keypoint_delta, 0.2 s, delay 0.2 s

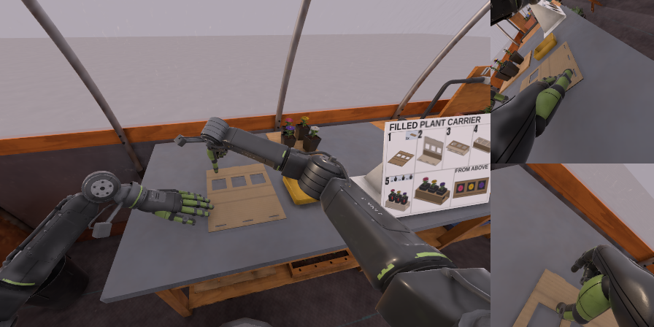R -116 428 514, 0 100 0, -20 0 98, 37, tips 15 11 124, 15 82 125, 6 44 75, -10 40 66, -21 39 59. L -202 472 287, 10 99 5, -97 11 -23, 28, tips 55 -104 74, 26 -140 101, 5 -153 102, -17 -145 97, -39 -120 89. Base. Camera 1284, 0 64 77, 100 0 0

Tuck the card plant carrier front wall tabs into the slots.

R501511500m500500500r499500500l501500501 L500510500496501500504500502t500500500i500497495m500500500r500500500l500498497 B500500500
